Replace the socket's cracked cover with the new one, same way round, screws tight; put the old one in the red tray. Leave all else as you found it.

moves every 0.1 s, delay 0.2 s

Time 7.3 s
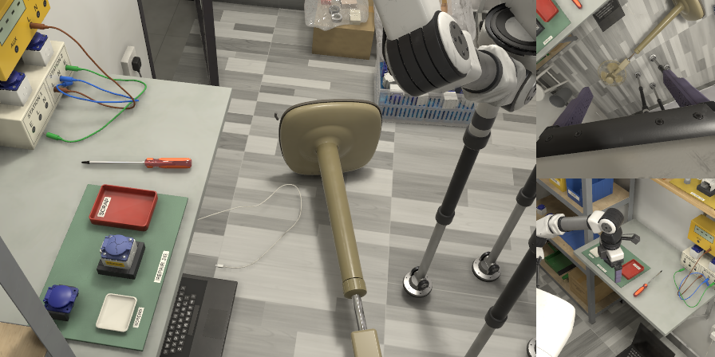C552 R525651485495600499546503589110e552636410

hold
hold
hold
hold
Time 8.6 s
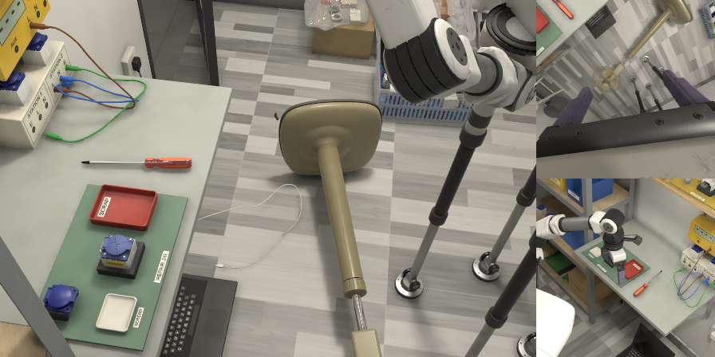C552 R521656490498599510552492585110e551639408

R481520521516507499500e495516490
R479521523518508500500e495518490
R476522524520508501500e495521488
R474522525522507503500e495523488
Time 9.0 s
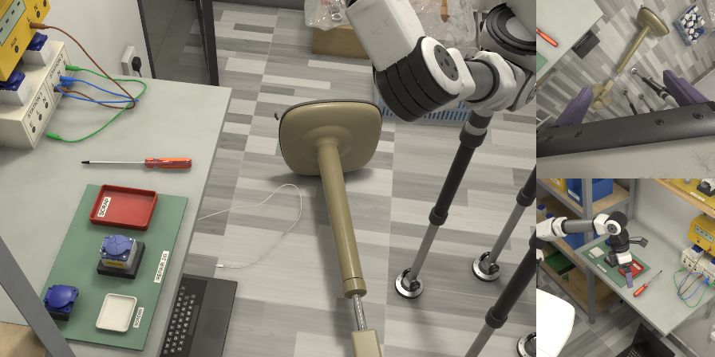C552 R514665498502595531560474575110e549645405

R472522526524506504500e496524487
R470522525525505506500e497526487
R467521524525504508500e497528487
R465520521525502510500e497530487
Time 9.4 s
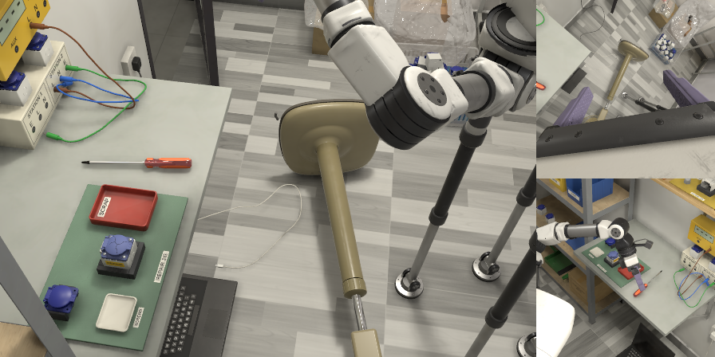C552 R502674509502580560569456558110e547655400

R463520518525499511500e498531487
R462520514525496513500e500532487
R460520510524494514500e500535488
R459521505522491515500e501535489
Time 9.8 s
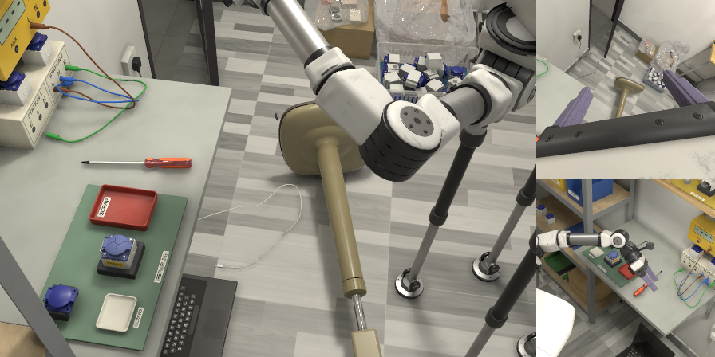C552 R488683516491555583576450541110e546667395

R459523499521488516500e503533490
R461525493518485517500e504533491
R462527487515482517500e505536491
R465530483513480516500e504535493
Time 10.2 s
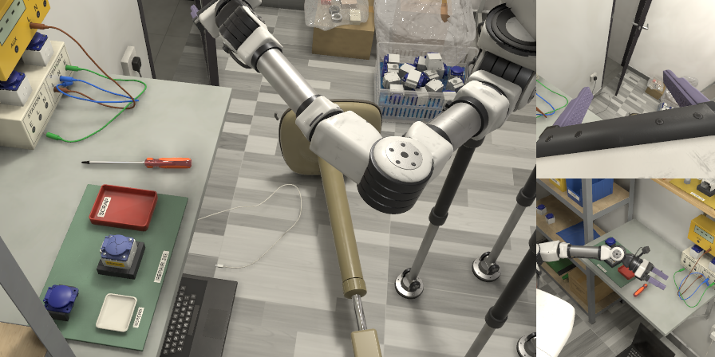C552 R473691517473528592581455538110e546677392

R468533479510479515500
R472537474507477513500e506535497
R476537471504476512500e507531497
R482540469501475510500e507531499
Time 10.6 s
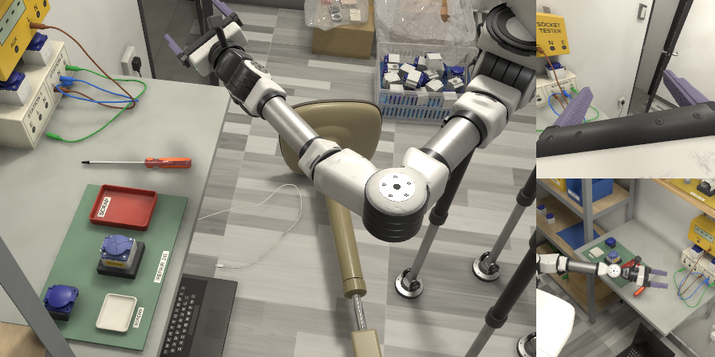C552 R459705509441502581576467556110e549696389

R487541468499475509500e508530499
R492542468497476506500e507528501
R497542468496477504500e507526502
R502541469494478503500e508525502
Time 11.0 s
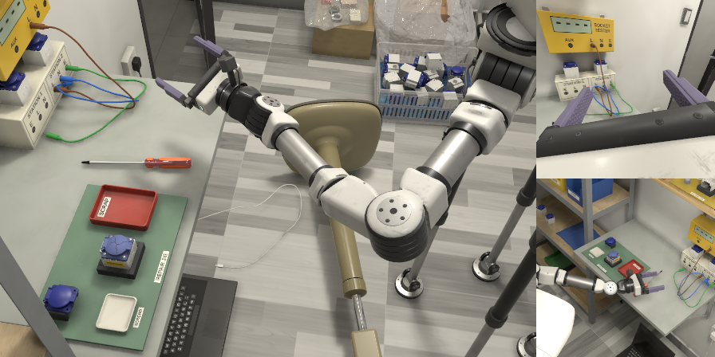C552 R453720497420494559559475577110e551706389

R506539470493479502500
R509537473493480500500
R511534476493482499500
R512531479493484498500
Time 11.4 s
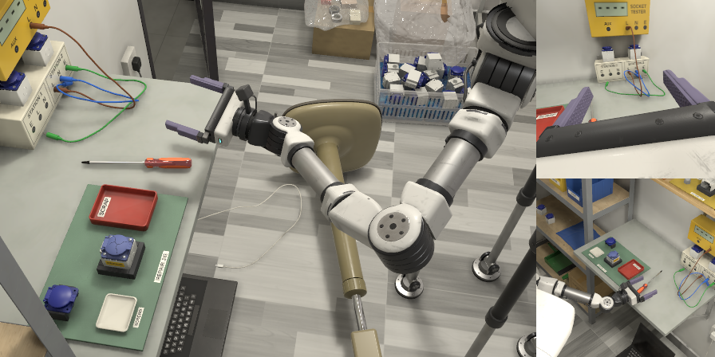C552 R455736485406494533534484593110e555716389

R512527481493486498500
R512523484494488498500
R511519486494491498500e506513502
R510515490495493498500
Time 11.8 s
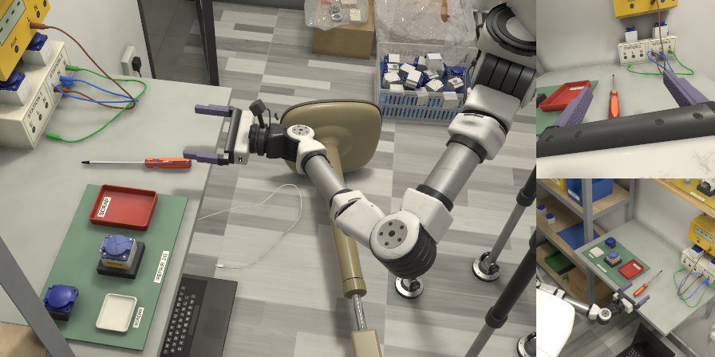C552 R460748476401498512512494599110e557723390

R508511492497494498500
R505507496498496499500
hold
R500501499
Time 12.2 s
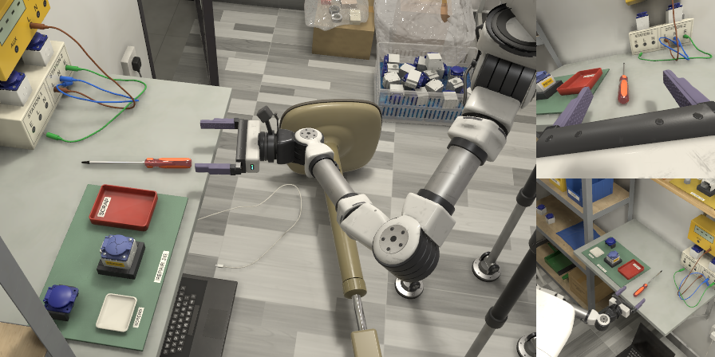C552 R464754472400501502502500600110e559728391

hold
hold
R499501500500500500460
R497504499500500500460
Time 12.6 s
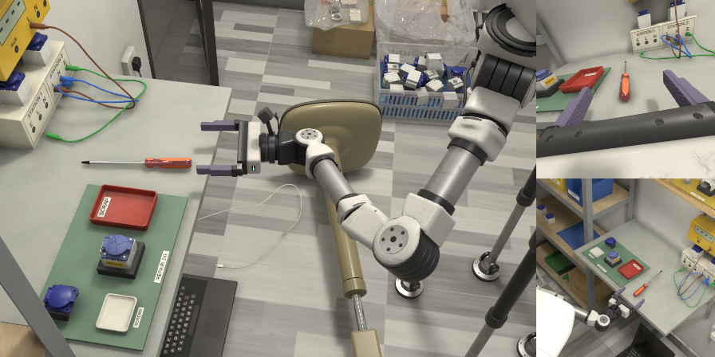C552 R464755472400501502502500600110e559728391

R493508497500501500460
R489512494
R485515493499501500500
R485513495499501500460
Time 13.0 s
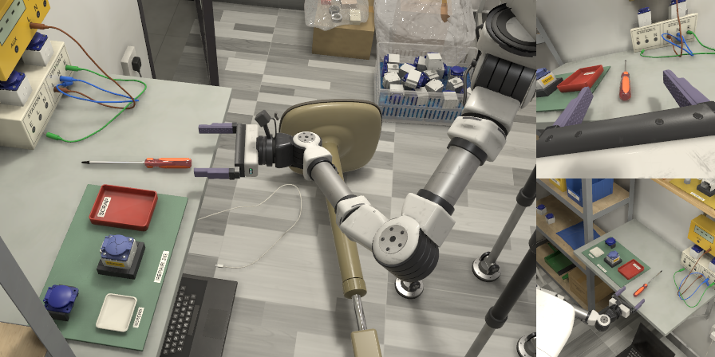C552 R461758470400501503503500600099e559728392

R486508497500501500465
R487504499
R488502500
R488502501
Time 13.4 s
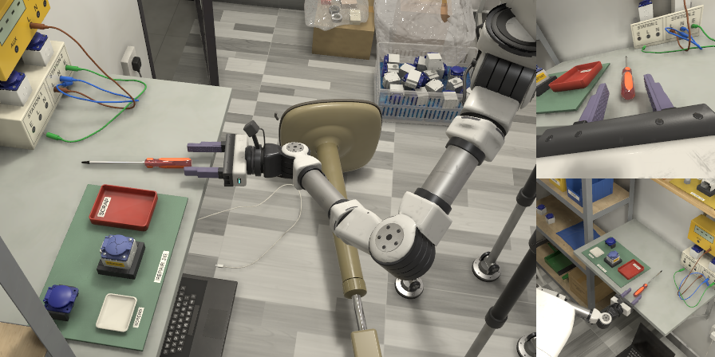C552 R456761469400501504504501600050e558729393

R488503500
R489505500
R490507500
R492506500
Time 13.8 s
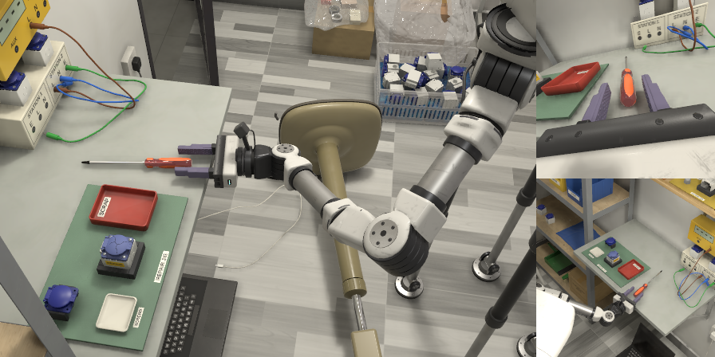C552 R450763469400501504504501600049e555729395

R494505500
R494504500499498500460
R495503499499498500460
R495503499499498501460
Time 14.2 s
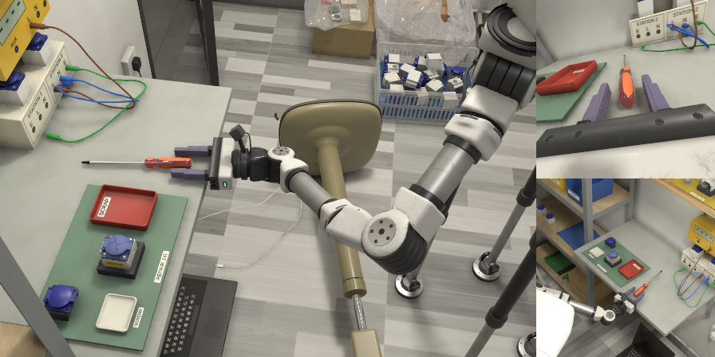C552 R449764469400502505505500600049e554729396

hold
R495502498499497502460
hold
hold
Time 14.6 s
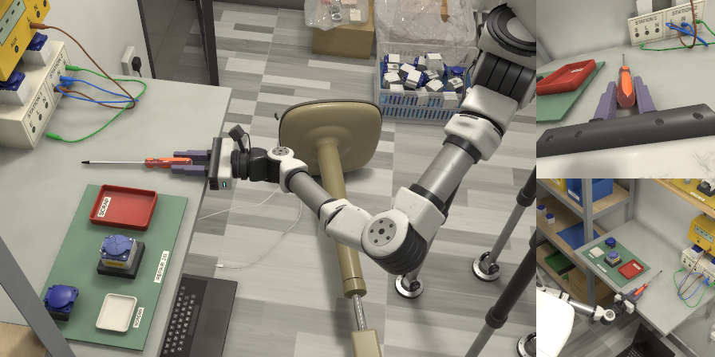C552 R449765470400503506506500600023e554729396

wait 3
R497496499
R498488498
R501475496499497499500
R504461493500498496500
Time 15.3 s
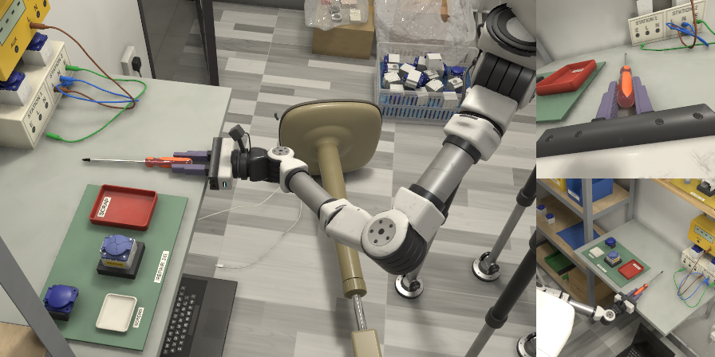C552 R449764469400502505505501600022e554729396

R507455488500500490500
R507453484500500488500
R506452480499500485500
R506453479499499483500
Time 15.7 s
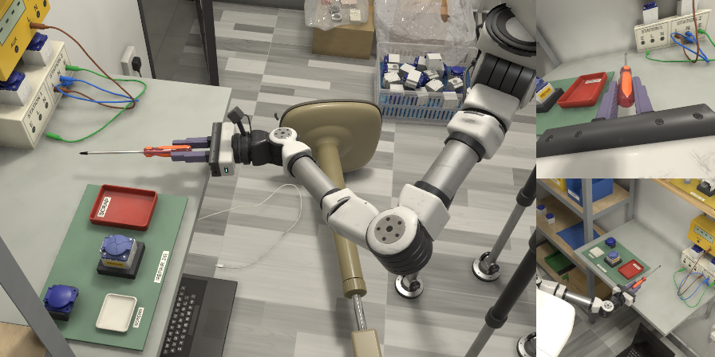C552 R451749466401511503503501600022e555720390

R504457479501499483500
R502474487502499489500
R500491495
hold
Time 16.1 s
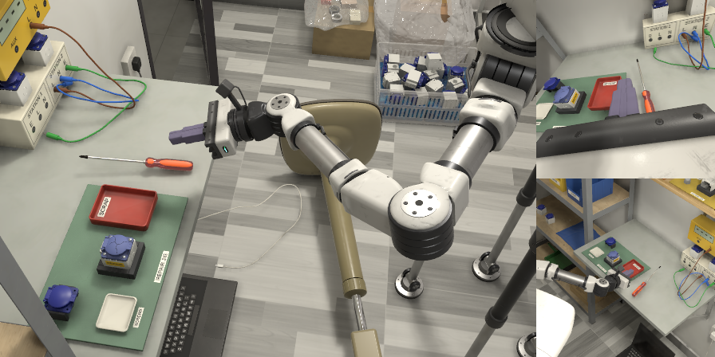C552 R453730457406533502502500600000e558690382

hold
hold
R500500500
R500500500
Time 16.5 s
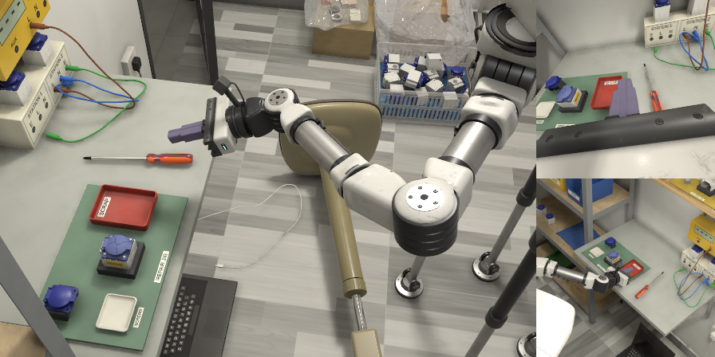C552 R453730456406534502502499600000e558690382

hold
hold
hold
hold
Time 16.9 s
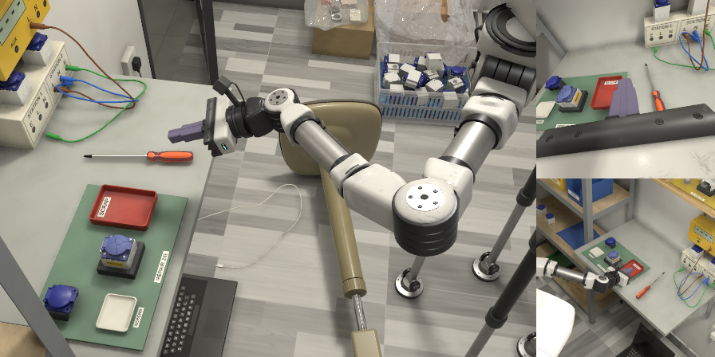C552 R453730456406534502502499600000e558690382

R503504504500500502540
R506510508500500504540
R512518514500500508540
R516524519499501511540
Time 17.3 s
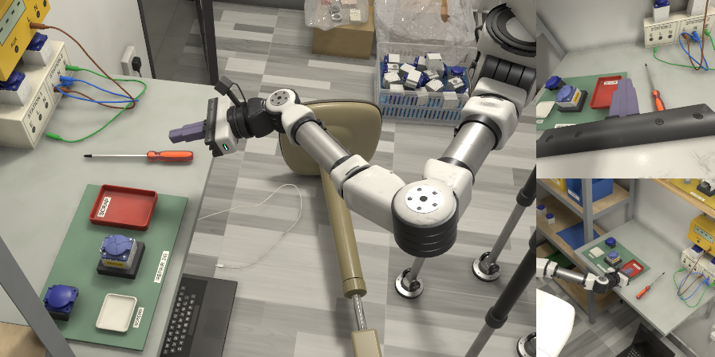C552 R454732458405531502502500600000e558693382

R519528523499501513540
R520529524500500514540
R520530524500500513500
R517530521500500512500
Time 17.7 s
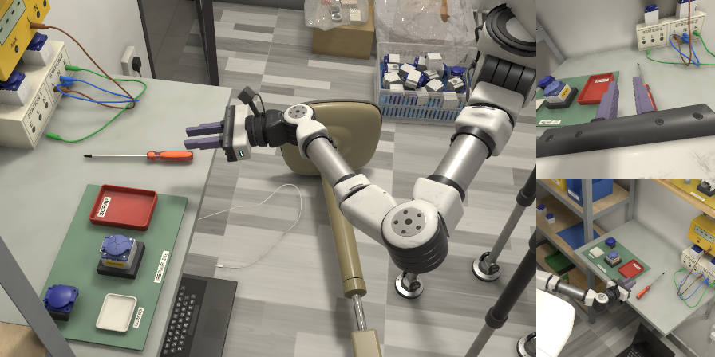C552 R461742467401515502503501600038e558712385

R512528514499500509500
R508526509500500505500
R503520503500500502500
R501514501
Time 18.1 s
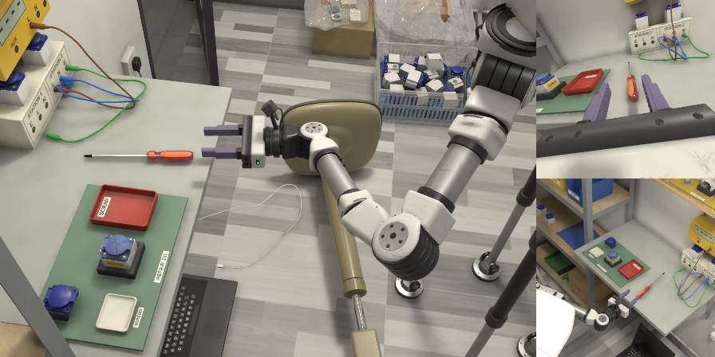C552 R467754473400502503503501600049e558726391

hold
R500503500
hold
hold
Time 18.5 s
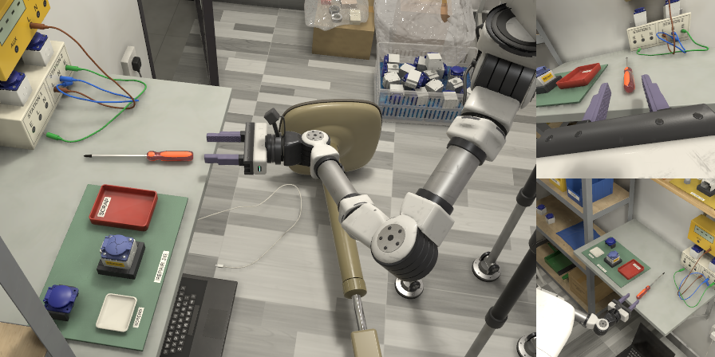C552 R467757474400501503503501600049e558728392

R495505500
R489511501
R483516501500499500500
R481517501
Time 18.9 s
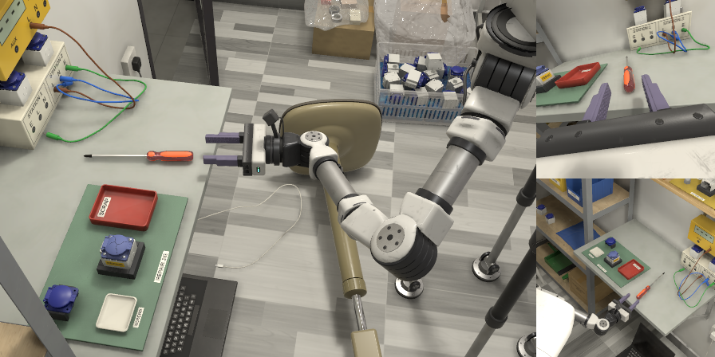C552 R465760474400502503503501600049e557729393

R481512501
R482505501
R483501500
R484501500
